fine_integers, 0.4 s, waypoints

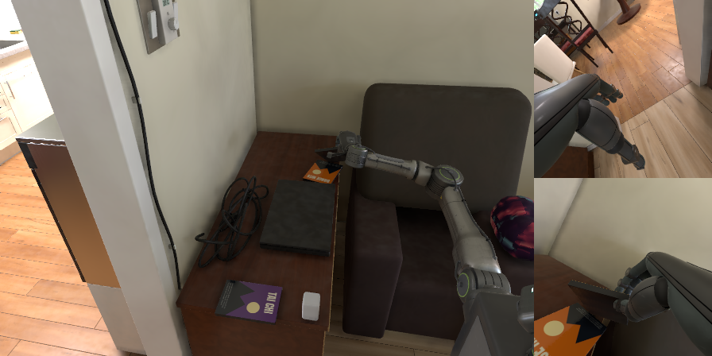R 501 -959 903, 19 -62 -76, 5 -77 64, 8, tips 18 44 148, 28 69 149, 7 70 149, -12 51 66, -26 49 60. L 729 265 635, 0 0 -100, -100 0 0, 114, tips 18 13 147, 25 -124 148, 5 -125 149, -15 -125 145, -33 -123 122. Camera 516 510 1719, 18 -81 -56, -98 -20 -3
50112,-95890,90329,24449,1470,2057,765,1844,4411,14760,2804,6913,14886,746,7000,14854,-1204,5084,6643,-2610,4938,6032,72854,26510,63492,22215,-22214,-51,11420,1789,1260,14701,2510,-12409,14842,479,-12450,14910,-1495,-12534,14464,-3345,-12296,12239

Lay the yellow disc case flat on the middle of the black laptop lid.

49911,-95098,90295,24519,1476,2047,0,2153,8222,12861,2432,5040,14107,632,5358,14081,-1218,5105,6599,-2563,4940,6041,72859,26521,63488,22215,-22214,-24,11420,1789,1260,14701,2510,-12409,14842,479,-12450,14910,-1495,-12533,14464,-3344,-12296,12239
